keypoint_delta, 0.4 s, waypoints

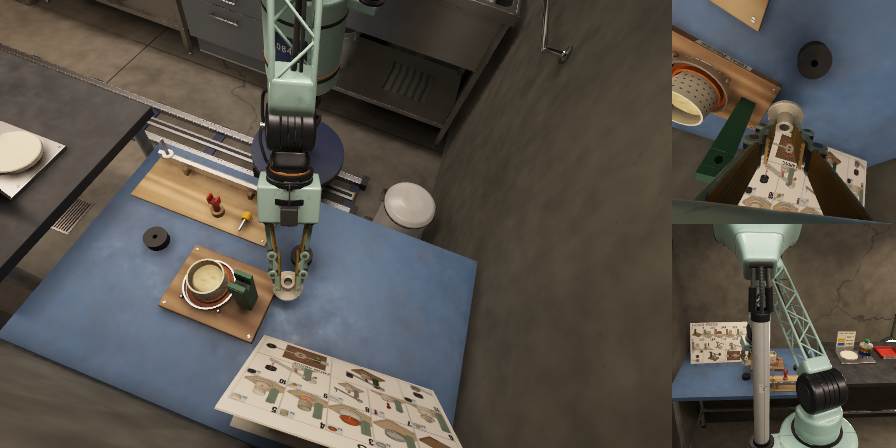R -14 729 238, 3 83 -55, 100 0 5, 31. Camera 830, 12 88 46, 99 -13 0

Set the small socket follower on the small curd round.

R425453546511502503492501503
